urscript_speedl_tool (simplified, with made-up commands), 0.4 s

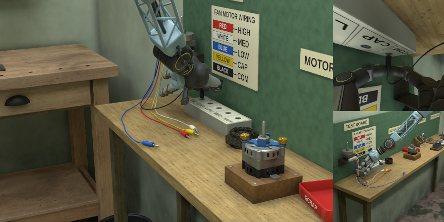R 101 446 1688, 33 57 75, -92 1 39, 7, tips 0 -17 158, 30 124 157, 0 13 161, -30 124 157. Camera 522, -1 29 96, 100 3 0

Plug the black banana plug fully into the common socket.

speedl(in_tool([0.024, -0.001, 0.013, 0.00, 0.00, 0.00]), a=5)
rq_move(255)
set_thumb([0.000, 0.022, -0.015])
set_index([0.000, -0.018, 0.016])
set_middle([0.000, -0.038, -0.028])
set_ring([0.000, -0.016, 0.013])
